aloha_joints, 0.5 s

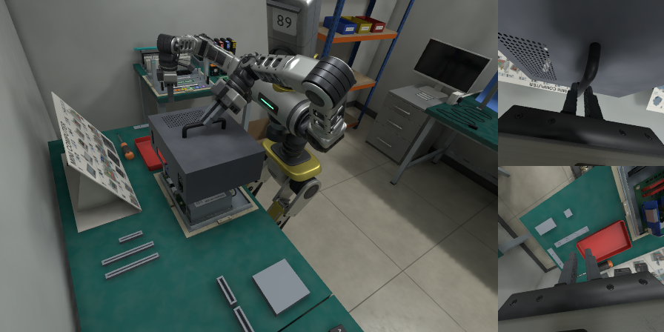R joints 106 78 -86 120 -77 105 -121, 341 -331 220, 0 0 -100, 25 97 0, 16. L joints 144 21 -99 128 93 -81 -74, 360 33 331, 71 1 -71, -1 100 0, 13. Torso joints 373. Base. Camera 677 675 777, -47 -60 -64, -84 52 13
[2.505, 0.364, -1.729, 2.232, 1.621, -1.411, -1.283, 0.12, 1.850, 1.361, -1.509, 2.097, -1.344, 1.830, -2.116, 0.15, 0.373, 0.000, 0.000, 0.000]

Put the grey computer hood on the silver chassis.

[2.482, 0.216, -1.745, 2.278, 1.567, -1.383, -1.086, 0.00, 1.850, 1.363, -1.509, 2.099, -1.344, 1.829, -2.117, 0.15, 0.373, 0.000, 0.000, 0.000]
